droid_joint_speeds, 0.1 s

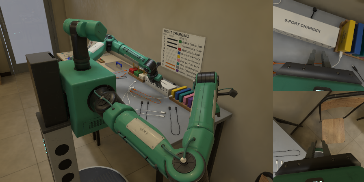R joints 122 90 -101 125 -91 102 -112, 426 -485 217, 21 -14 -97, -57 -82 0, 25. L joints 106 33 -115 105 68 -66 87, 663 146 89, 50 6 -87, 13 -99 0, 22. Torso joints 537. Base. Camera -223 -883 723, 49 74 -45, 83 -55 1

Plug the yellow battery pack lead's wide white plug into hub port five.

[0.00, 0.00, 0.00, 0.00, 0.00, 0.00, 0.00, 0.77, 0.09, 0.53, -0.13, 0.12, -0.04, -0.06, 0.02, 0.80, 0.001, 0.000, 0.000, 0.00]
